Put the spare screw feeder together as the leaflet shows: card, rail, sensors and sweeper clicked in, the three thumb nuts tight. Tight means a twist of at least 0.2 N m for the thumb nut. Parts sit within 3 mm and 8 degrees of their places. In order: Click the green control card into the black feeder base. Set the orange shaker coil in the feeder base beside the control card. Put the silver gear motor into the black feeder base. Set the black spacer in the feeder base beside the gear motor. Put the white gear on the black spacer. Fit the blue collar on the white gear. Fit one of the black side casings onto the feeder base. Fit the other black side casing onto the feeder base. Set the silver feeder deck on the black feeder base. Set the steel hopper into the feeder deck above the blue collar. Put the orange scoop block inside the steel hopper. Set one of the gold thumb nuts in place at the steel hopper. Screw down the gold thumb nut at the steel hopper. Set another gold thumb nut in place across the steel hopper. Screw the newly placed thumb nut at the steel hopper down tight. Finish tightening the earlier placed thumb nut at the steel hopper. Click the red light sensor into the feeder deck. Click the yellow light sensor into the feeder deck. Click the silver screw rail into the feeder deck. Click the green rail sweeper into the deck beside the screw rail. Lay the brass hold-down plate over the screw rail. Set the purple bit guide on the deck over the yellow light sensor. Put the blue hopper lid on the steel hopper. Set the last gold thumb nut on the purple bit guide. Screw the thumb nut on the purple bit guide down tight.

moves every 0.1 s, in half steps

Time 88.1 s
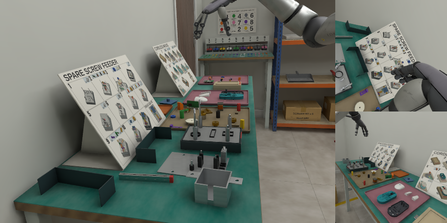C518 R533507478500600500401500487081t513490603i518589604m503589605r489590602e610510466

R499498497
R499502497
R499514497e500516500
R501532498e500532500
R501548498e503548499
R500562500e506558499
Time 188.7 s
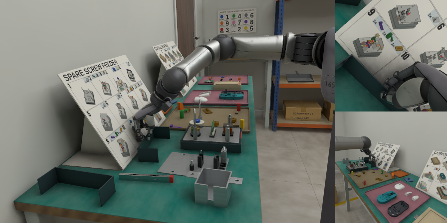C518 R476580450500600500403500526000t512534604i520543605m505545605r492534553e545520503

Rr500500498
Ri498494498m500495498r500500498
hold
Rt502512495r500500498
hold
R503496499
R506486499500498500500i498493497r500501498
R509472496500494500500e503496511
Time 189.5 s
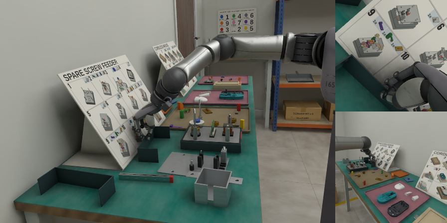C518 R476580450500600500403500526000t513534604i520544605m505545605r492534549e545520503

R522456495500488500500
R536446492500480500500
R553432486500470500500r500501499
R566422482500462500500
R574418480500454500500
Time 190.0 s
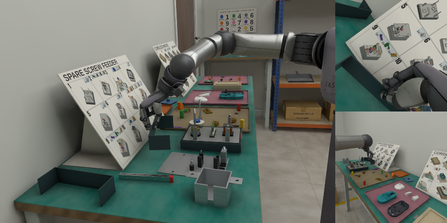C518 R483569448500600499401500511000t512534604i520543605m505544605r491536547e547516510

R574420480500450500500
R571422481501448498500e522480547
R568426482501448498500e521484542
R566428482501448498500e520488539
R563430483500448500500
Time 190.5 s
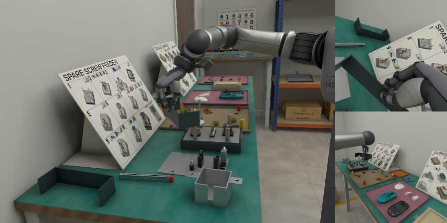C518 R497553444500600500403500475000t512534604i520543605m505544605r491536547e551511519

R563432483500448500500
R560432483500448500500
R562434484500448500500
R563436483501448498500
R568448482501448498500
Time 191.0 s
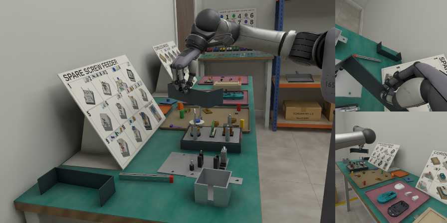C518 R509540441500600500418500442000t512534604i520543605m505544605r491536547e555508524

R571468481501448498500
R566508482498448499500
R555550485498448499500e504532519
R538586488498448499500e501544517
R526606493501450498500e499548513
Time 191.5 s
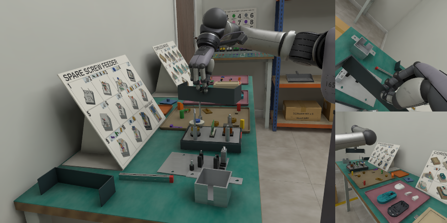C518 R521543438501600500445500417000t512534604i520543605m505544605r491536547e556511527

R518610495500456500500
R512606496500464500500
R508590498500476500500
R506572499500486500500
R503554499
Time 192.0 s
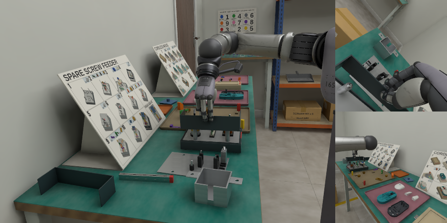C518 R523563437501600501466501406000t512534604i519543605m505544605r491536547e556519529

R503540499
R503528499
R501520498
R501512498
hold
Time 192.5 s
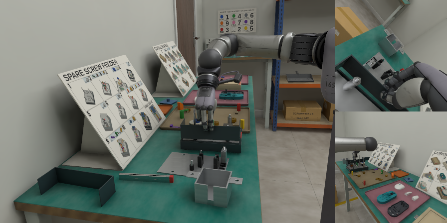C518 R523570437501600500467501406000t512534604i519543605m505544605r491536547e556520528

hold
hold
R503498499
R503500502
R505500508
R505502510500498500500
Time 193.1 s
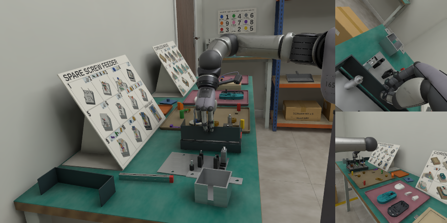C518 R523570438501600500467501406000t512534604i519543605m505544605r491536547e556520529

R505502510
R504504505
R502508501
R503510499
R501510498
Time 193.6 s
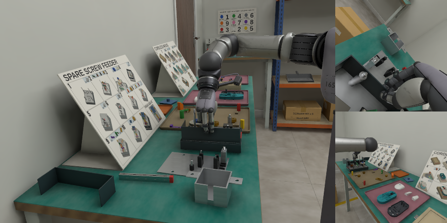C518 R524572439501600500467501405000t512534604i519543605m505544605r491536547e557521530

hold
hold
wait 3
R502502501
R502500501
R501498498
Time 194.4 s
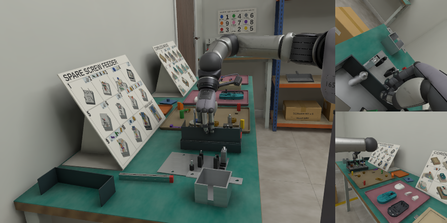C518 R524572439501600500467500405000t512534604i519543605m505544605r491536547e557521530

R501496498
hold
hold
R501498498
hold
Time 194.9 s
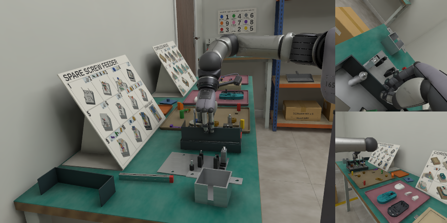C518 R524572439501600500467501405000t512534604i519543605m505544605r491536547e557521530

hold
R503500499
hold
R501500498
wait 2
R501500498
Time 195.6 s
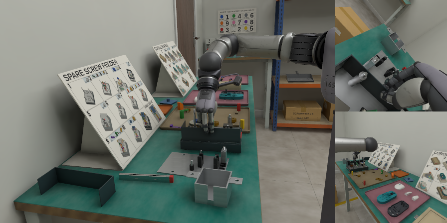C518 R524572439501600500467501405000t512534604i519543605m505544605r491536547e556521530

R503500499
R503500499
R503502499
hold
R501502498
hold
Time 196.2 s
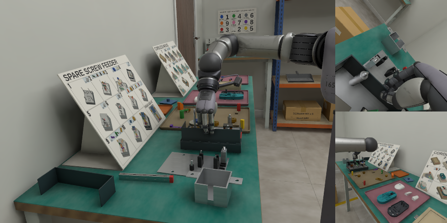C518 R524573439501600500467501405000t512534604i519543605m505544605r491536547e556521530

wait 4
Rt501506498i500497499m500498499
Rt501500500i500499500m500499500
Rt500499500i500502500m500502500
Rt500498500i499503500m500503500
Rt500497500i500505500m500504500
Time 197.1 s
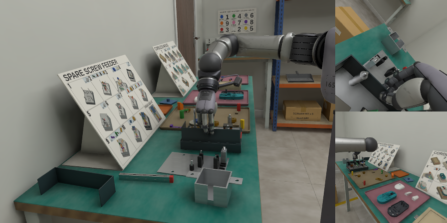C518 R524573439501600500467501405002t513532604i520545605m505546605r491536547e556521530

Rt500497500i500503500
Ri500504500m500502500r500500501
Rm500502500r500499504
R503492499i500502500
R503476499r500499505
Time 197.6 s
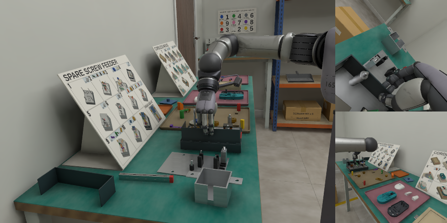C518 R524573439501600500467501405009t512529604i519550605m505550605r492535550e556521530

R501456498r500499504
R500436500t500499500r500499504e504488505
R493414503e503482502
R486392508500502500500e503478502
R467392519
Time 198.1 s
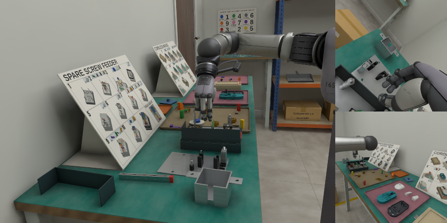C518 R523559439501600500467501406010t512528604i520550605m505550605r492534555e557518530

R440410535
R414452550499502502500
R399500559
R394538563
R392560562
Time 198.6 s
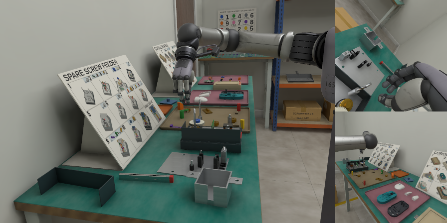C518 R508550448501600499466500406010t512528604i520550605m505550605r492534555e557517530

R399564559
R409560554502502501500
R431546542
R459526524501502503500
hold
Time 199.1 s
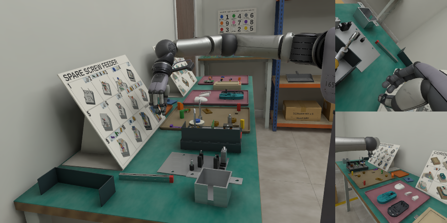C518 R490562459501600500465500406010t512528604i520550605m505550605r492534555e554520526

hold
hold
hold
B503501500
B510506500
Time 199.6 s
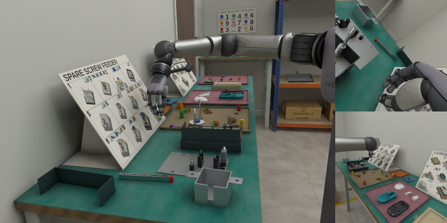C518 R488562459500600499465499406010t512528604i520550605m505550605r492534555e554520526

B521512501
B531519501
B541524502
B548528502
B552530502
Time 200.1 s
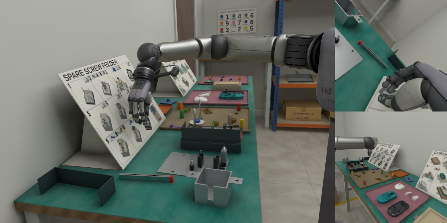C518 R476562441500600500466499406010t512528604i520550605m505550605r492534555e541520508

B554532502
B555532502
B553530502
B548528502
B541524501
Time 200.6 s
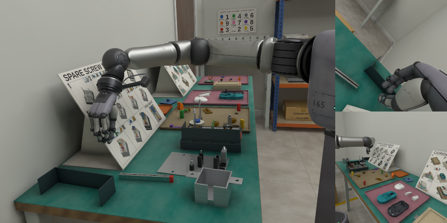C518 R455563410500600500466500406010t512528604i520550605m505550605r492534555e522520480

B533519501
B523513501
B511507500
hold
hold
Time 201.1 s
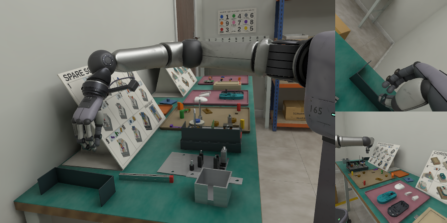C518 R450562403500600500466500406010t512528604i520550605m505550605r492534555e515520470

hold
hold
hold
hold
hold
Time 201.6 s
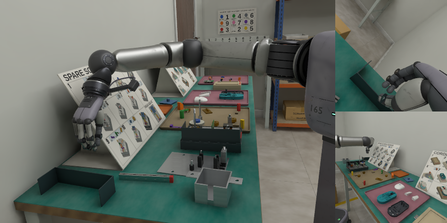C518 R450563403500600500466500406010t512528604i520550605m505550605r492534555e515520470

R492506495
R481514488t500497500i500504500m500504500
R470522484
R465524480
R465522480
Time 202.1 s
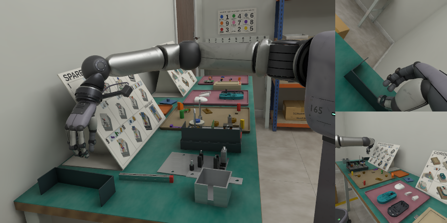C518 R445566401500600500466500406016t512525604i520554605m505554605r492534555e512521466

R470520484
R481512488
hold
hold
hold
hold
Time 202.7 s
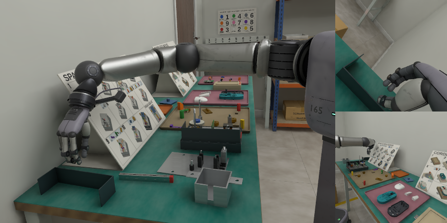C518 R442568399500600500466500406017t512525604i520554605m505554605r492534555e510522461

R500514500
R499528502
R498538503
R498540503
R498536503502500501500
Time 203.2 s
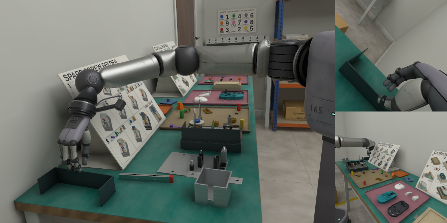C518 R441574399500600500466500406017t512525604i520554605m505554605r492534555e510524461

R501530503
R501522503
R502518501
R502514501
R502510501
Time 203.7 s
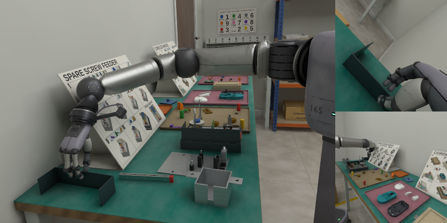C518 R441579400500600500466500406017t512525604i520554605m505554605r492534555e510526460

R500506500
hold
hold
Rt500504500i500496500m500496500
Ri500495500
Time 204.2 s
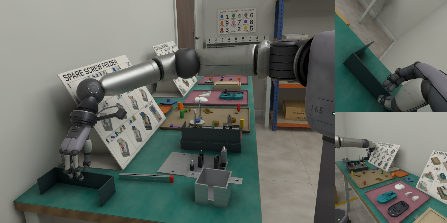C518 R441580400499600500466500406013t512527604i520552606m505553605r492534555e510526460

Rt500504500i500495500m500495500
Rt500504500i500494500m500495500
Rt500504500i500494500m500495500
Rt500504500i500494500m500495500
Rt500504500i500495499m500495500
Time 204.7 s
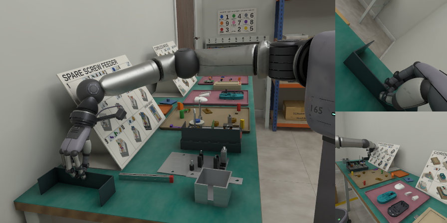C518 R441580400500600500466500406000t513532604i520545606m505545605r492534555e510526460

Rt500504500i500498499m500496500
Rt500504499i499497499m500499499
Rt501509496i499495498m499498497r500500498
Rt502513494i498493497m499496496
Rr500500497
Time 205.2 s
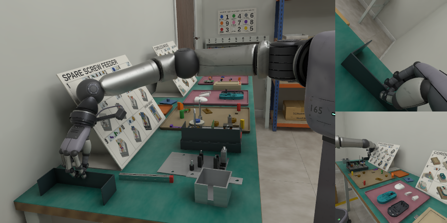C518 R441580400500600500466500406000t513534604i520543605m505544604r492534553e510526460

Ri498493498m500495498
Rt501511496r500500498
Rr500500498
hold
Rt502512496r500500498
hold
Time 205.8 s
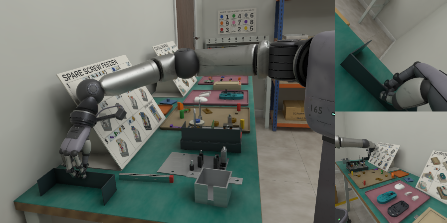C518 R441580400500600500466500406000t512533604i520543606m505544605r492534550e510526460

Rr500501498
R504490498
R507476497
R519462493500498500500
R535454486500496500500r500501499
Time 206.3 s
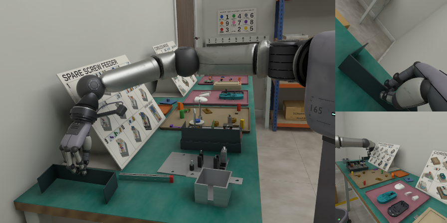C518 R442577400500600500467500406000t512533604i520543606m505544605r492535548e510525461

R559448478500492500500e515484536
R581442468500488500500
R598436460500486500500
R610434456500482500500
R617432453500480500500
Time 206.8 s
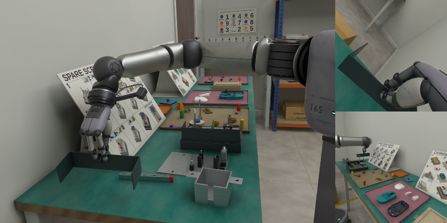C518 R457566393499600500474500403000t512533604i520543606m505544605r492536547e514520468

R620432452499478497500
R620432452499478497500
R620432452499478497500
R620432452500478500500e507482507
R618432451500478500500
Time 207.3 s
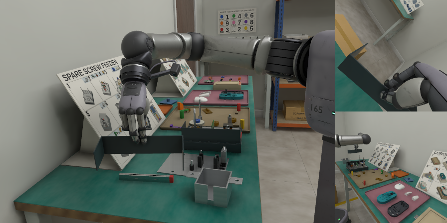C518 R483551383500600500490500400000t513533604i520543606m505544605r492536547e516515472

R618434451500480500500
R618434451499482497500
R611438454499484497500
R601444460500488500500
R576458470500490500500
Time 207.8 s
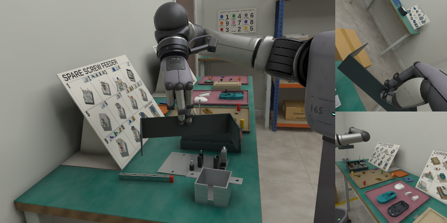C518 R505539374500600500502500400000t513533604i520543606m505544605r492536547e516509469

R547474482
hold
hold
hold
hold
R501498498 B498498498
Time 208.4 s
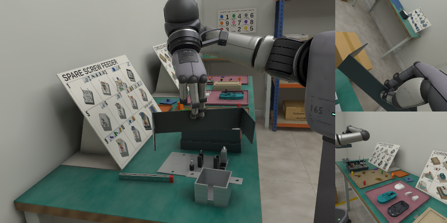C518 R509537373500600500504500400000t513533604i520543606m505544605r492536547e516507468

B492491491
B484481481
B476472471
B469464463
B463458457
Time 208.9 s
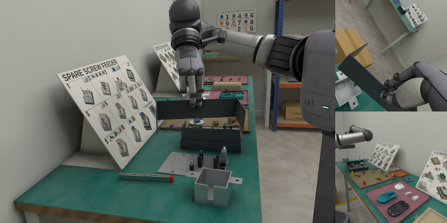C518 R510537395500600500495500400000t513533604i520543606m505544605r492536547e526507490

B459455452
B457453450
B458453450
B460455453
B464460457
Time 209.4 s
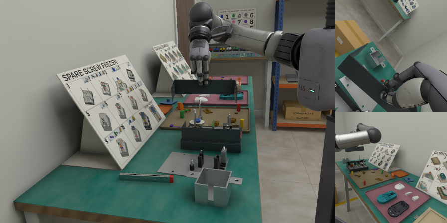C518 R520536441500600499479499402000t513533604i520543606m505544605r492536547e553507535

B469466463
B476473471
B484482481
B493491492
hold
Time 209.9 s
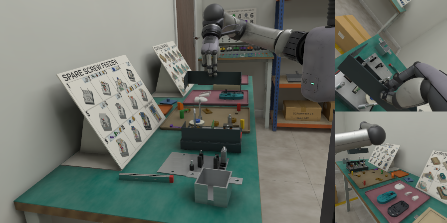C518 R531536469499600499468499405000t513533604i520543606m505544605r492536547e571507555

hold
hold
hold
hold
hold
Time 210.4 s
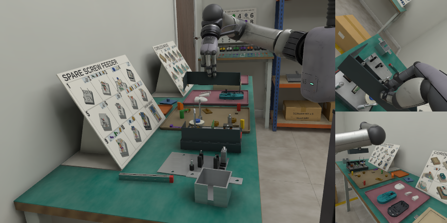C518 R531536469500600499468499405000t513533604i520543606m505544605r492536547e570507555

hold
R501496498
R503498499
R503518499
R503544499
R503578499
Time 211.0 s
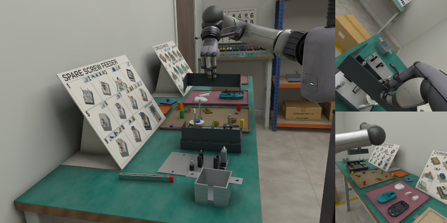C518 R531539469500600500468500405000t513533604i520543606m505544605r492536547e571508556

R504600500
R504610500
R506608499e501538510
R504594500e500534507
R504576500e500528504
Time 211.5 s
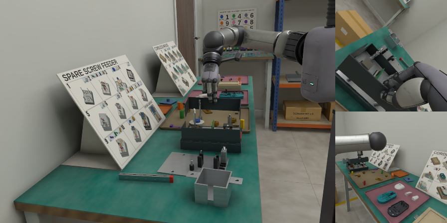C518 R531560469500600500468500405000t513533604i520543606m505544605r492536547e571515558

R504558500e499522502
R504544498e497520501
R502532497i498493497m499496499r500501499e497516501
R501524498e498506499
Re500502500
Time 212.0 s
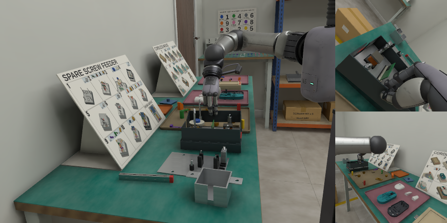C518 R532569469500600500468500405000t512534604i520543606m505545606r492536547e570518558

hold
hold
hold
R501500498500502500500
R500500496493504503500
R500502493486506503500
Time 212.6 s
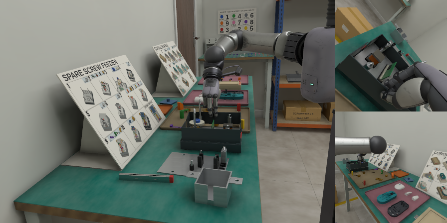C518 R531570469500600499468499405000t512534604i520543606m505545606r492537546e571518558

R501504491481506504500
R501504491482506503500
R502506494486504503500m500495497
R500504496
R499504497
